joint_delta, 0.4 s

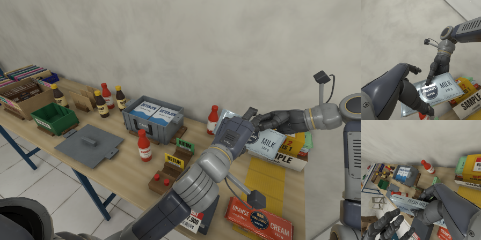R joints 13 60 -16 65 71 -100 48, 567 -45 279, -48 81 -33, 82 28 -51, 18, tips 16 29 124, 22 62 125, 4 62 124, -12 61 121, -27 59 109. L joints -1 21 -39 121 -25 -53 28, 510 -27 297, 77 -26 -58, -55 19 -81, 96, tips 15 12 123, 24 -104 125, 7 -107 125, -10 -40 66, -22 -39 60. Torso joints 583. Base. Head 20 39. Camera 116 26 636, 73 27 -63, 34 -94 0

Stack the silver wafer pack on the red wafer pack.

R500500500500500500500485t500511497i499495498m500496499r500499499l500499500 L501499500501502501499500t500500500i501498500m500500500r500500500l500500500 B503490502
